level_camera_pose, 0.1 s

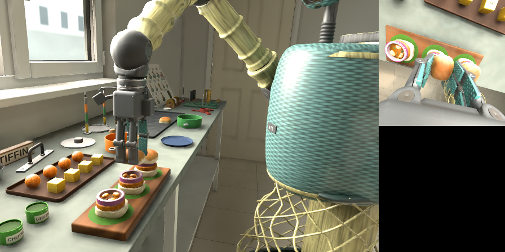R -124 224 613, 0 100 2, 20 -2 98, 47. Camera 331, 1 24 97, 100 -5 0
R469556403500600502520498598047

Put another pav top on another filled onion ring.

R469558399500600501520499598045
